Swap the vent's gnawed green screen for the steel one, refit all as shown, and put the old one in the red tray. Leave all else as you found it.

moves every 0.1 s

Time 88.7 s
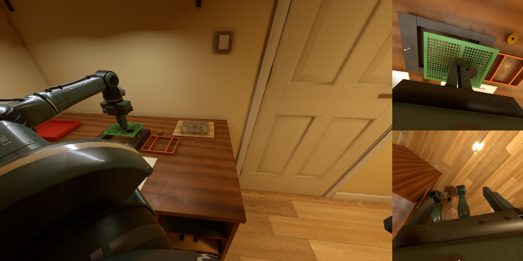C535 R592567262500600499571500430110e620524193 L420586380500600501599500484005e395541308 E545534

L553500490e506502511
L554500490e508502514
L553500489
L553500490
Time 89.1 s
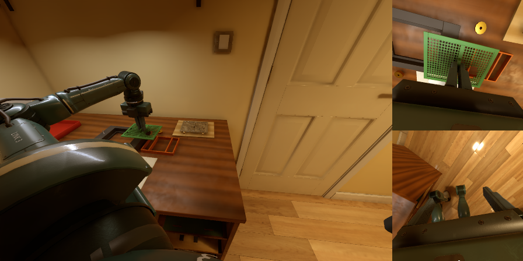C535 R592567262500600499571500430110e620524193 L443586375500600501599500484005e399542314 E545534

L553500490500500500500
L553500490
L553500489
L553500489
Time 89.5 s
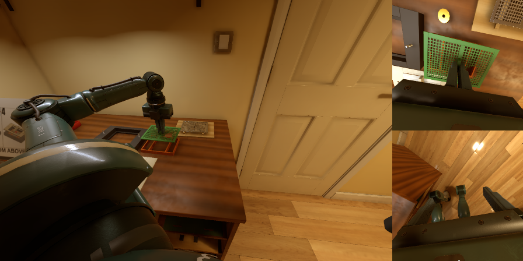C535 R592567263500600499571500430110e620524193 L466586371500600501599500484005e407543325 E545534

L554500489
L553500490
L552500490
L552503490e536503525
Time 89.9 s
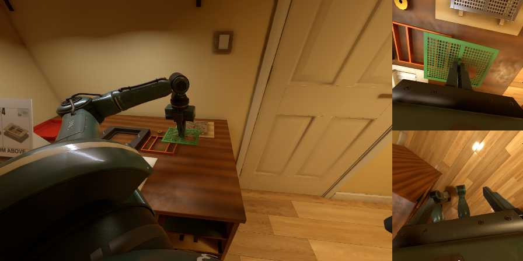C535 R592567263500600499571500430110e620524193 L486586366500600501599500484005e421546337 E545534

L547513491e534502520
L537524493
L520533496
L506535498
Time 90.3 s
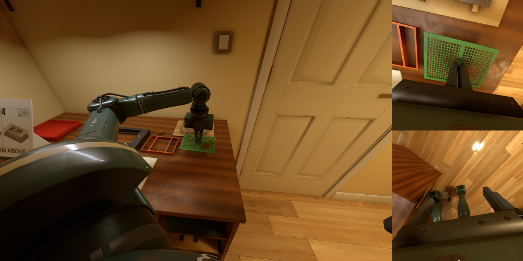C535 R592567262500600499571500430110e620524193 L505596363500600500599500484005e432548343 E545534

L500527500
L499517500
L499508500
hold
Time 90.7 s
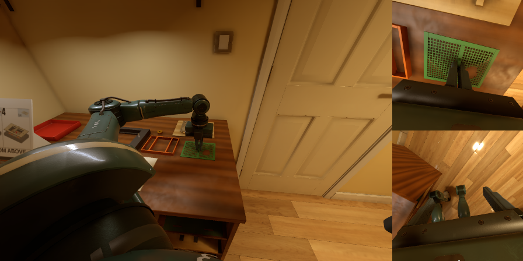C535 R592567263500600499571500430110e620524193 L505604362500600500599500484005e432550343 E545534

hold
L500500500500500500500
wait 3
L500500500500500500512
hold
hold
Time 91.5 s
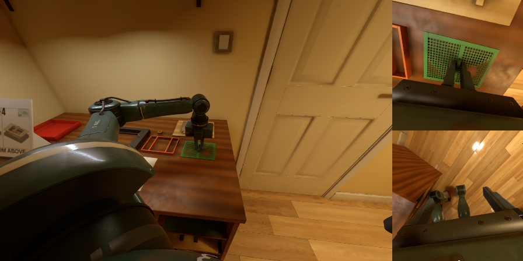C535 R592567262500600499571500430110e620524193 L505604362501600500599499484017e432550343 E545534

hold
hold
L500491500
L500479501
